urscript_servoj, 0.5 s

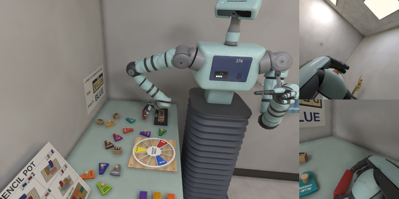R joints -21 73 -78 124 51 -116 -64, -118 -456 52, 16 -58 -80, -96 -27 0, 35, tips 13 8 105, 13 74 106, 5 37 58. L joints 22 0 -13 129 35 -55 88, 456 7 480, 31 -95 4, -92 -31 -24, 81, tips 13 10 103, 18 -89 104, 3 -89 105. Torso joints 333. Base. Camera 1023 -324 710, -90 -8 -43, -10 99 3
servoj([-0.3637, 1.2753, -1.3604, 2.1723, 0.8869, -2.0194, -1.1120]) # right
rq_move(146) # right
set_thumb([0.013, 0.008, 0.105]) # right
set_index([0.013, 0.074, 0.106]) # right
set_middle([0.005, 0.037, 0.058]) # right
servoj([0.3793, -0.0044, -0.2338, 2.2571, 0.6162, -0.9572, 1.5330]) # left
rq_move(0) # left
set_thumb([0.013, 0.010, 0.103]) # left
set_index([0.018, -0.089, 0.104]) # left
set_middle([0.003, -0.089, 0.105]) # left
set_torso([0.333])
set_base([0.000, 0.000, 0.0000])

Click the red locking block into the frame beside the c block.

servoj([-0.4166, 1.4225, -1.3270, 2.3577, 0.9760, -1.9798, -0.9974]) # right
rq_move(193) # right
set_thumb([0.014, 0.025, 0.103]) # right
set_index([0.014, 0.057, 0.105]) # right
set_middle([0.005, 0.037, 0.054]) # right
set_base([0.000, 0.000, 0.0003])
